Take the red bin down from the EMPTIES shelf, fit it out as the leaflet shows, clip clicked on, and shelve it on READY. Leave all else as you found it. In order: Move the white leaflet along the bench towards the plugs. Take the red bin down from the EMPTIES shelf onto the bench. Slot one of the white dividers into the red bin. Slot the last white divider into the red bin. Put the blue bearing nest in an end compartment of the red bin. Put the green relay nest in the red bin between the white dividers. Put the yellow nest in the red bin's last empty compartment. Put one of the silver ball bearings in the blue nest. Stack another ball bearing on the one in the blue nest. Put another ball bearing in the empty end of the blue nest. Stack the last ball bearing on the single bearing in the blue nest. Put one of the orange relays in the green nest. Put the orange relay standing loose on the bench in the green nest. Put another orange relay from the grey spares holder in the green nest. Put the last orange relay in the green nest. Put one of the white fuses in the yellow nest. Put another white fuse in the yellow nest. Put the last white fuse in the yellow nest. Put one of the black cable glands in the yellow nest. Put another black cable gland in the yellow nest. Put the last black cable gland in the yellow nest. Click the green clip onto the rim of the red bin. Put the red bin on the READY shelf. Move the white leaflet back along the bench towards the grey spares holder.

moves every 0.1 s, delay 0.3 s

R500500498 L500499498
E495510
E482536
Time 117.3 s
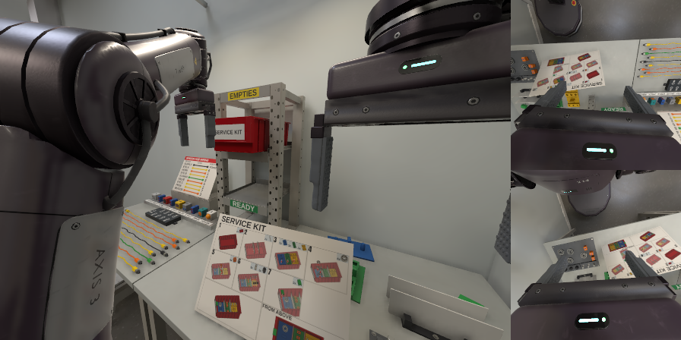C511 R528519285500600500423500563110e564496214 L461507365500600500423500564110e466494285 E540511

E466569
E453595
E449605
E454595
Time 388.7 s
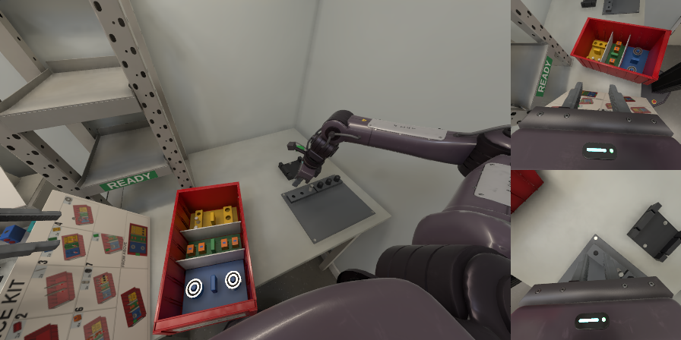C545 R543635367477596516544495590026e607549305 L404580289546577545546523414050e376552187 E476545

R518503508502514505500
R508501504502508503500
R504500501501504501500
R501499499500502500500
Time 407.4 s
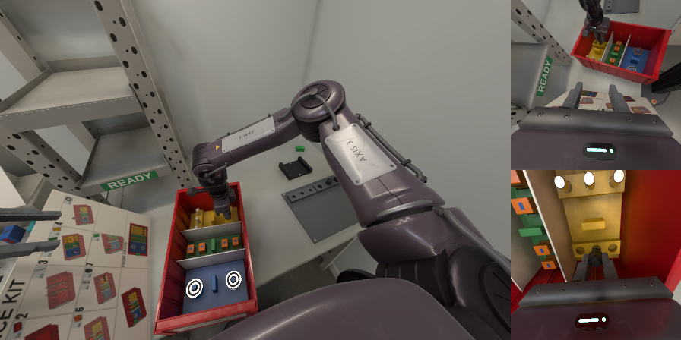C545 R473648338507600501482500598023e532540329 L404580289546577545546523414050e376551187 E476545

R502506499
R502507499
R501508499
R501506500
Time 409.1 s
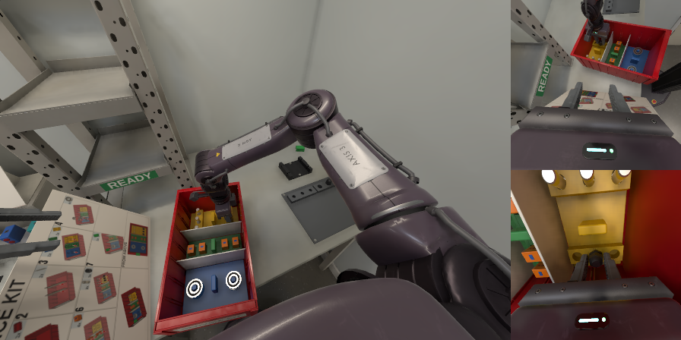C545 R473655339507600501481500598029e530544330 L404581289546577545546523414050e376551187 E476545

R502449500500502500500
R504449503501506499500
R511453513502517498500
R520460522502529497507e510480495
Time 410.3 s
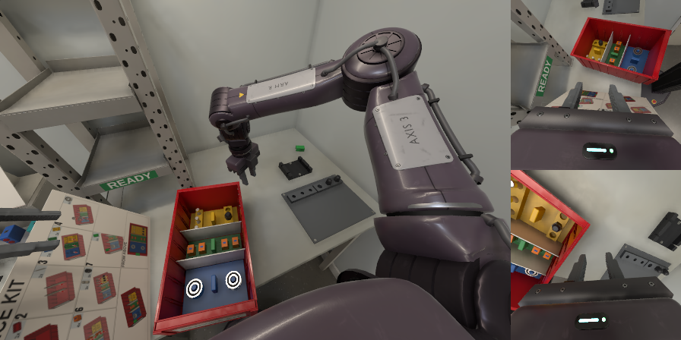C545 R497617356516599501563489577036e547522325 L404580289546577545546523414050e376551187 E476545

R550502518508534496500
R550503517508534496500
R551505515509534496500
R550506515509534496500
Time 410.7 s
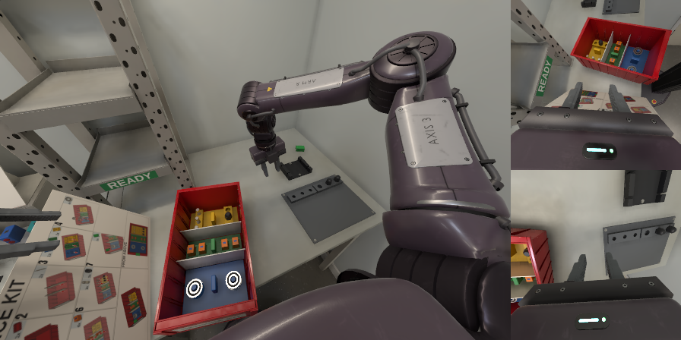C545 R518617364521598501593480532036e559523325 L404580289546577545546523414050e376551187 E476545

R551508515509534496500
R550510516510534496500e514509498
R549511515511534496500e512510499
R548511514512533496500e512510499
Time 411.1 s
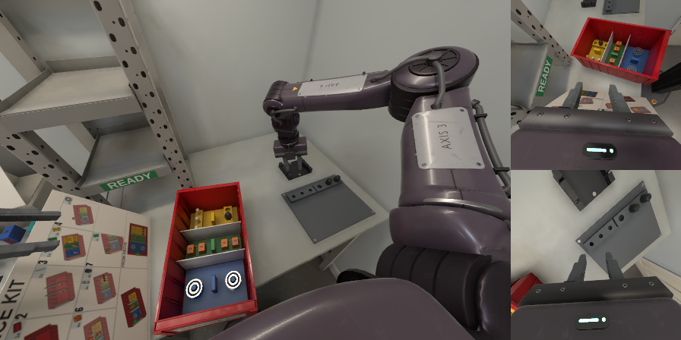C545 R540619372527596500594473477036e570527325 L404580289546577545546523414050e376551187 E476545

R548514513512533496500
R546516513512533496500
R544519512512533496500
R540521511513532496500
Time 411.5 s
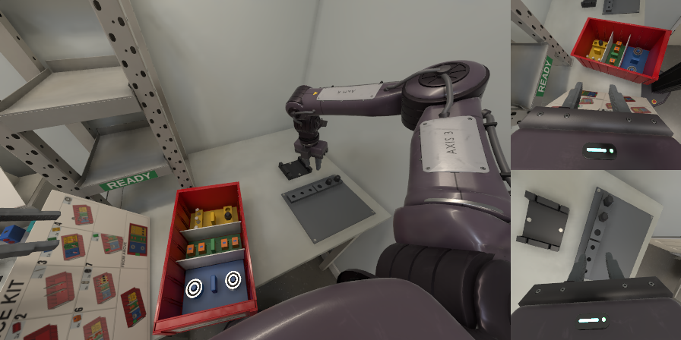C545 R561625379533594500567477429036e578531323 L404580289546577545546523414050e376551187 E476545

R532522508512528496500
R524521505510523497500
R515516503508517498500
R508510501505510499500
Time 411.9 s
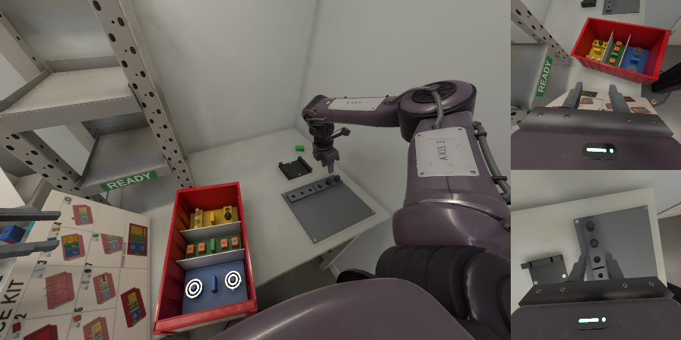C545 R580634384538592499523490403036e581538324 L404580289546577545546523414050e376551186 E476545

R503505500503505499500
R501502499
R500500499501501500500
hold
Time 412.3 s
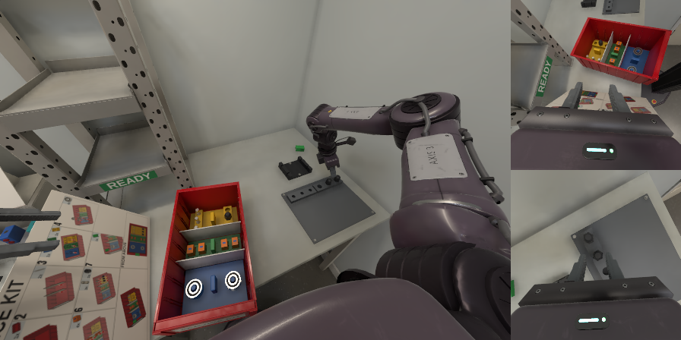C545 R586641386541591499500499400036e581544325 L404580289546577545546523414050e376551186 E476545

R500499498500500500500
hold
hold
hold
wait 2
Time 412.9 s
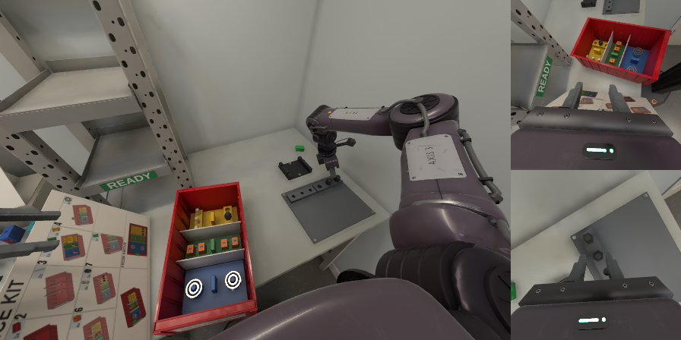C545 R586641386541591500498500400036e581544325 L404580289546577545546523414050e376551187 E476545

R499499499
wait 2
R501499498
R502505497500502500500
R503516496500507500500
R502523496500508500500
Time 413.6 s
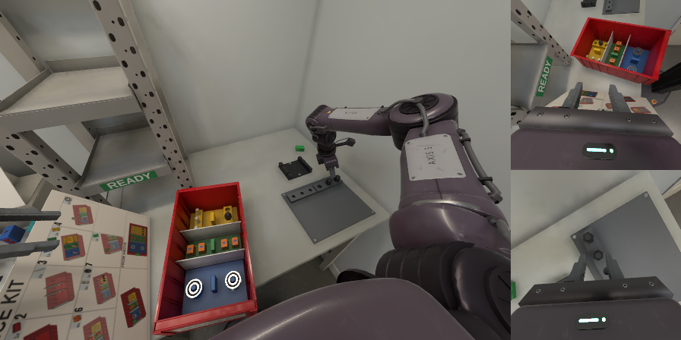C545 R585641386541591500498500400036e581544325 L404580289546577545546523414050e376551187 E476545

R501522497500505500500
R500517498
R501514498
R500511499500500501464
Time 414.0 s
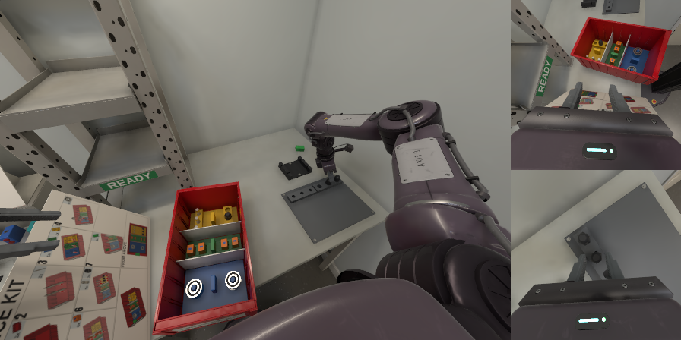C545 R586649385541591496490500401036e578548327 L404580289546577545546523414050e376551187 E476545

R500507499
R500503499
hold
hold
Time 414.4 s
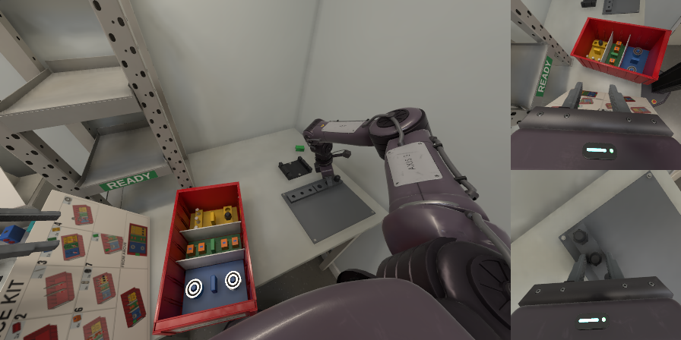C545 R586655385540591495489500401036e576552328 L404580289546577545546523414050e376551187 E476545

hold
hold
hold
R500489499
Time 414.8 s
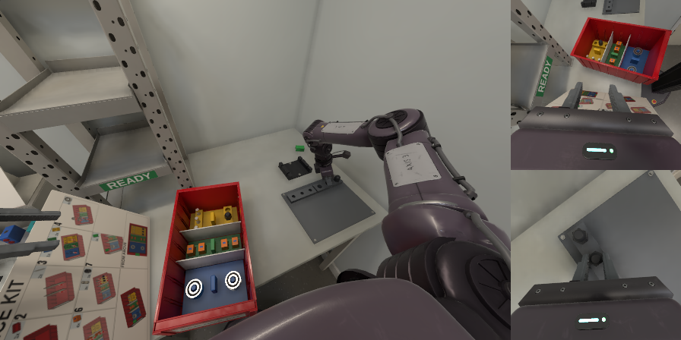C545 R586655385540591495489500401024e576553328 L404580289546577545546523414050e376551187 E476545

R500477499
R497463497500501500500
R492454494500503499500
R476456487500507499500e496479499
R460463480500511500500e482472503
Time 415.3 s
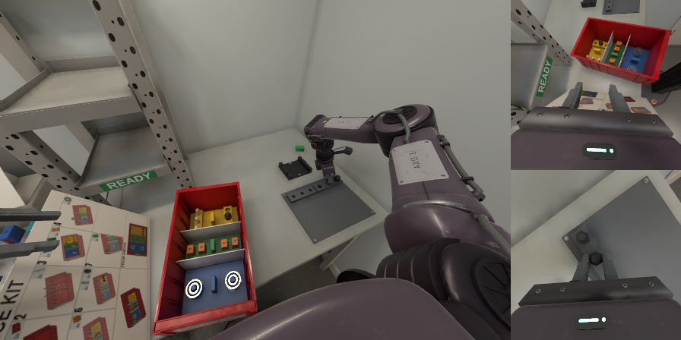C545 R586649385540591495489500401024e578550327 L404580289546577545546523414050e376551186 E476545

R451471476500512500500e472467504
R448477474499512500500e468470503
R446481473499512500500e466476503
R446484472500511500500e466479502
